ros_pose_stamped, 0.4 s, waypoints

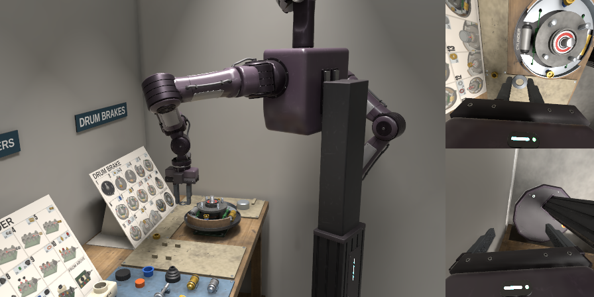R 26 -233 727, 0 -1 -100, -71 71 -1, 110. L 336 312 993, 0 0 -100, -88 -48 0, 32. Base. Camera -675 1167 1502, 67 -70 -24, -73 -68 -2
right_pose: {position: {x: 0.0264, y: -0.2327, z: 0.7267}, orientation: {x: 0.382, y: -0.924, z: 0.005, w: 0.002}}
right_gripper: {position: 0.1100}
left_pose: {position: {x: 0.3364, y: 0.3115, z: 0.9933}, orientation: {x: -0.861, y: 0.508, z: -0.001, w: 0.001}}
left_gripper: {position: 0.0323}
base: {forward: 0.0000, left: 0.0000, turn_left: 0.000}

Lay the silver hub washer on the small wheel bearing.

right_pose: {position: {x: 0.0263, y: -0.2326, z: 0.7268}, orientation: {x: 0.382, y: -0.924, z: 0.005, w: 0.002}}
left_pose: {position: {x: 0.3124, y: 0.2221, z: 1.0113}, orientation: {x: -0.861, y: 0.508, z: 0.000, w: -0.001}}
left_gripper: {position: 0.0227}
base: {forward: -0.0001, left: 0.0000, turn_left: 0.000}
